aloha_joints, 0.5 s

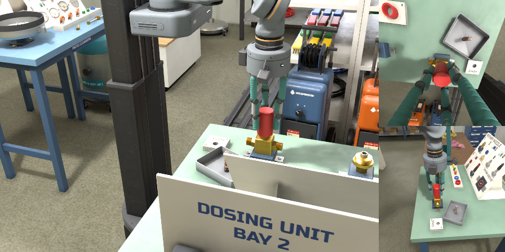R joints 7 46 55 72 -17 62 150, 489 -393 110, 0 0 -100, -65 -76 0, 41. Torso joints 853. Camera 694 -1343 654, -35 80 -50, 93 37 -5
[0.129, 0.809, 0.957, 1.256, -0.292, 1.087, 2.623, 0.32, 0.853]

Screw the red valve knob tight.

[0.139, 0.799, 0.950, 1.274, -0.285, 1.070, 2.508, 0.40, 0.853]
